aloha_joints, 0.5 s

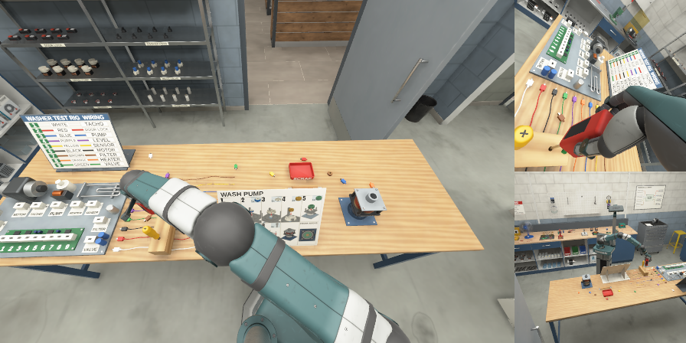R joints -93 59 60 25 -6, 10 746 251, 7 -1 -100, -14 99 -2, 36, tips 24 14 127, 25 65 123, 6 65 121. Torso joints 825. Base. Head 35 56. Camera -2 215 915, 46 32 -83, 57 -82 0
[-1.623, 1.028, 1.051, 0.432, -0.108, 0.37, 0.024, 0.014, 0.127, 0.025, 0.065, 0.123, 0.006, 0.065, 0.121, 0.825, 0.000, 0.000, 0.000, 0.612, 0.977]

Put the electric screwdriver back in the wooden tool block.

[-1.622, 1.037, 1.053, 0.421, -0.109, 0.22, 0.023, 0.053, 0.118, 0.022, 0.047, 0.116, 0.005, 0.051, 0.114, 0.825, 0.000, 0.000, 0.000, 0.611, 0.976]
